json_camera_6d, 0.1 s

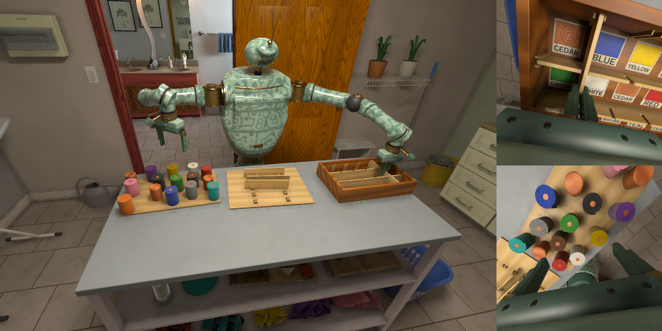R -319 -85 986, -3 84 54, -90 -26 35, 110. L 663 33 1133, -2 84 54, -98 9 -18, 4. Base. Camera 1492, 2 -85 -53
{"right": {"position": [-0.319, -0.085, 0.986], "rotation": [-0.433, 0.479, -0.764, -0.901, -0.255, 0.351], "gripper": 0.110}, "left": {"position": [0.663, 0.033, 1.133], "rotation": [0.198, 0.529, -0.825, -0.980, 0.090, -0.177], "gripper": 0.004}, "base": [0.000, 0.000, 0.000]}

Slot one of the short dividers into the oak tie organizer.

{"right": {"position": [-0.319, -0.085, 0.986], "rotation": [-0.433, 0.479, -0.764, -0.901, -0.255, 0.350], "gripper": 0.110}, "left": {"position": [0.663, 0.038, 1.136], "rotation": [0.199, 0.529, -0.825, -0.980, 0.091, -0.178], "gripper": 0.000}, "base": [0.000, 0.000, 0.000]}
